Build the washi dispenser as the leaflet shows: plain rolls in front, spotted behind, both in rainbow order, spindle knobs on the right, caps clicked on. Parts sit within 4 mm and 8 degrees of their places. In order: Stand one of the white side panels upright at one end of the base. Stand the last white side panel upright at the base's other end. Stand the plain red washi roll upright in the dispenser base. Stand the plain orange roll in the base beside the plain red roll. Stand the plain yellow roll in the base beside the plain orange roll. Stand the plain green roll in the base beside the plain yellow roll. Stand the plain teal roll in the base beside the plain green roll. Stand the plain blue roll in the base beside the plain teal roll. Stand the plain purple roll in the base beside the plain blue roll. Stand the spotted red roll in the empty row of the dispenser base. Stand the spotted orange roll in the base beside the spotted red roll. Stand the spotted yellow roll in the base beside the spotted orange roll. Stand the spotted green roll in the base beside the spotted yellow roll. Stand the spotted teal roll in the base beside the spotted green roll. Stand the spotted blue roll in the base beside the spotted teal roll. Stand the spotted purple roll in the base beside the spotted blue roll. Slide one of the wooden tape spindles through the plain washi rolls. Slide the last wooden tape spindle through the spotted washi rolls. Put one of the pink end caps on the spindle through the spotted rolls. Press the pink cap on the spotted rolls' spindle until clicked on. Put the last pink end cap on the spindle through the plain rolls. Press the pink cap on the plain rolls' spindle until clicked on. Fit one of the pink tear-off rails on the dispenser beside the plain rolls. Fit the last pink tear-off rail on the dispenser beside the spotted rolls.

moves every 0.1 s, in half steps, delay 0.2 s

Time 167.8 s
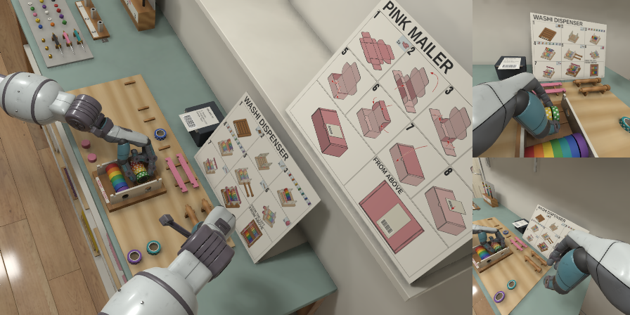C552 R522774400475595520563500578026t521535653i530581655m506581655e450725278 L480833482530579447413500451020t522470653i523416655m509444578e330801530

hold
L500502500t502490498i501509498
Lt500496499i500503499
L500502500t500501500i500499500
hold
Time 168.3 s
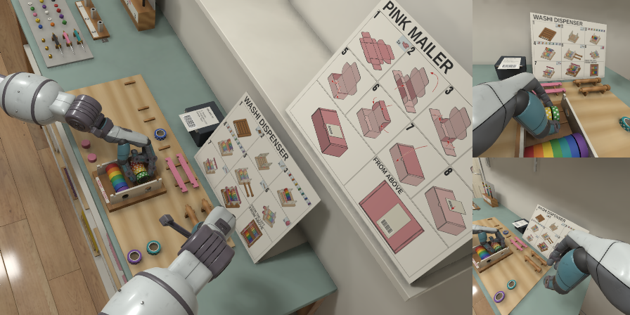C552 R522774400475595520563500578026t521535653i530581655m506581655e450725278 L480833482530579447413500451020t522470653i523415655m509444578e330801530

L500502500t500501500
L500500500t500501500i500499500
L500492500t500503500i500497500e502490508
L500478500500502500500t499505500i499494500m500501504
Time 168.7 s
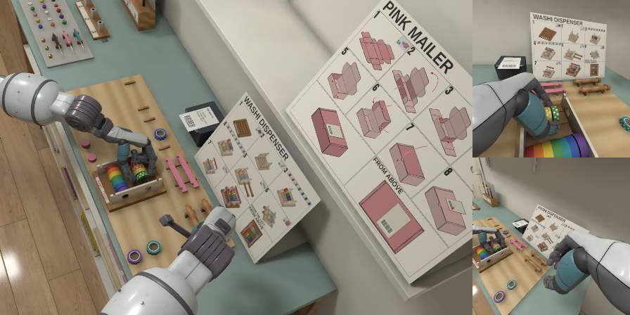C552 R522774400475595520563500578026t521535653i530581655m506581655e450725278 L480834482530579447413500451023t522472653i523414655m509444578e330801530

L500452500503502501500t499503500m500502508
L501436497506506503500i500498500m500502509
L505438488518514508500m500501509
L510456476528522514500
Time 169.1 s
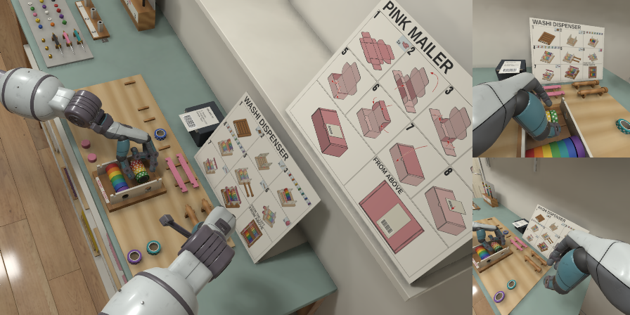C552 R522774400475595520563500578026t521535653i530581655m506581655e450725278 L480827482529580448413500451029t521476653i522408655m509446584e331799532

L515478457539530517500m500499504
L520490441548536517500i499500500
L523498421552538515500e607456479
L525500409552538512500
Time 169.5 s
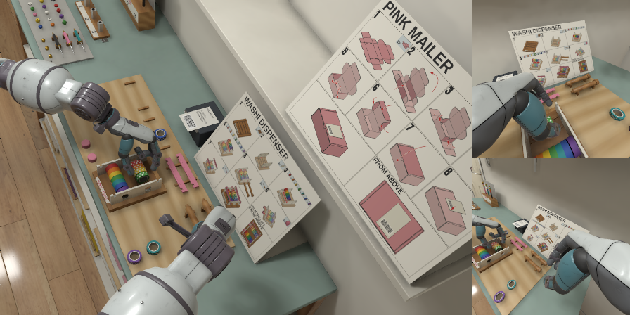C552 R522774400475595520563500578026t521535653i530581655m506581655e450725278 L481820477513592464405501467028t521476653i522408655m509446592e342791535

L523502398555538508500
L523506389555538504500
L524508386555536499500e604472436
L524512386553536496500e599472431
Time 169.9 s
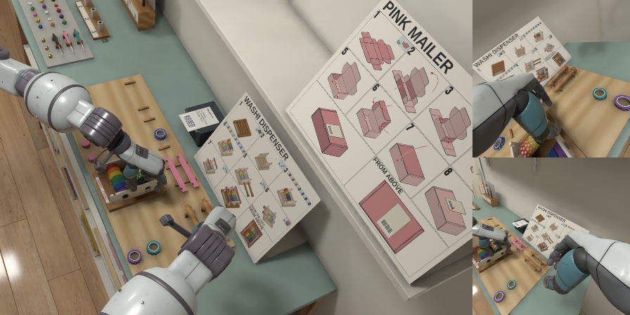C552 R522774400475595520563500578026t521535653i530581655m506581655e450725278 L486821459501600500400501495029t521476653i522408655m509446592e364783528

L521514390552538492500e587476429
L516520397551538490500e573482430
L512522411551536485500e559484438
L508528424549536482500e546488447
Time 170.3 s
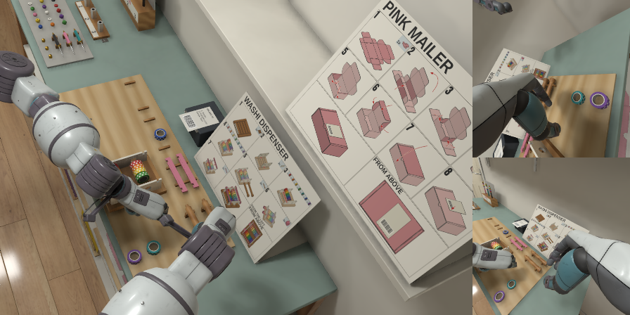C552 R523774400475595520563500578026t521535653i530581655m506581655e450725278 L491823437509593536402501522029t521476653i522408655m509445592e384778514

L506534444545536482500e530494463
L502536462538532481500e517498477
L498534480526522485500
L498524492516512491500
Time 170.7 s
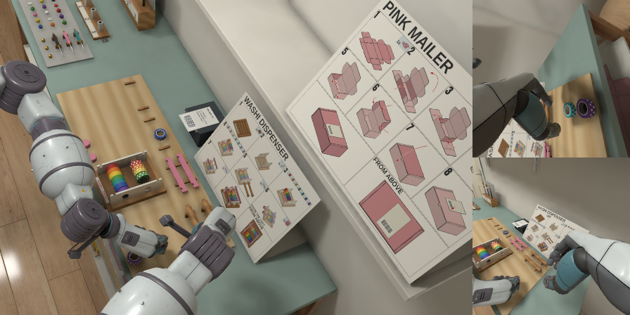C552 R523774400475595520563500578026t521535653i530581655m506581655e450725278 L494829424532573561411500546029t521476653i522408655m509445592e395775502

L499514498
hold
hold
hold
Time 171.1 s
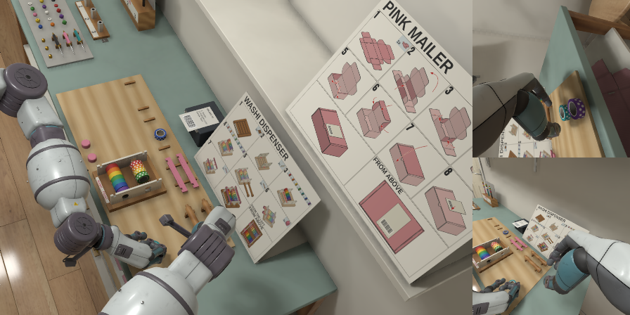C552 R522774400475595520563500578026t521535653i530581655m506581655e450725278 L494833422540564565415500553029t521476653i522408655m509445592e396776500

hold
L500508500
L501518502
L500530500
L502536499499502498500
L500532500e495510496
